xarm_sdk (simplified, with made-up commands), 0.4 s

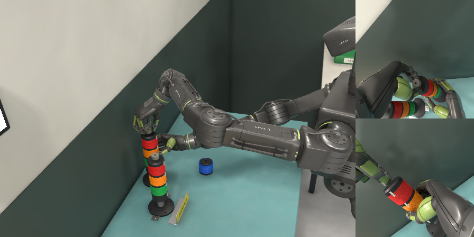R 665 218 937, 34 92 -20, 94 -34 0, 50, tips 16 15 124, 21 79 126, 4 80 126, -12 79 122, -28 88 110. L 665 220 1042, 0 1 -100, -79 -61 0, 18, tips 16 -30 124, 24 -64 125, 6 -62 124, -10 -40 63, -21 -39 57. Base. Camera -76 1110 1798, 48 -70 -53, -85 -53 -6
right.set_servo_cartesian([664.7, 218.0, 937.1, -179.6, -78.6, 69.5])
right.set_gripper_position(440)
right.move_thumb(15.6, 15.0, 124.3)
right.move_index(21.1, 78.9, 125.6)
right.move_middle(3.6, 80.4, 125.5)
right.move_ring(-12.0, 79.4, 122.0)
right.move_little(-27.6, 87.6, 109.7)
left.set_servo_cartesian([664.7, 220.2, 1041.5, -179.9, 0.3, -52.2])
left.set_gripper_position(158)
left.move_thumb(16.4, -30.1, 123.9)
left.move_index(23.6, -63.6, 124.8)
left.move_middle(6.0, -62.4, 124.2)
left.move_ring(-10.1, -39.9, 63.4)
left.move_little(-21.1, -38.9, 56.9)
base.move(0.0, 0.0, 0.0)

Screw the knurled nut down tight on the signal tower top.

right.set_servo_cartesian([664.4, 217.7, 936.9, -178.7, -78.7, 68.7])
right.set_gripper_position(306)
right.move_thumb(17.8, 54.9, 112.2)
right.move_index(20.0, 56.8, 120.5)
right.move_middle(3.9, 67.3, 122.3)
right.move_ring(-11.0, 73.3, 120.5)
right.move_little(-27.6, 88.1, 109.6)
left.set_servo_cartesian([666.0, 219.6, 1041.7, -180.0, 0.4, -96.2])
left.set_gripper_position(25)
left.move_thumb(16.4, -52.0, 116.5)
left.move_index(22.4, -52.9, 121.8)
left.move_middle(5.7, -52.0, 120.5)
left.move_ring(-10.1, -40.4, 58.7)
left.move_little(-20.7, -39.8, 53.9)
base.move(0.0, 0.1, 0.0)
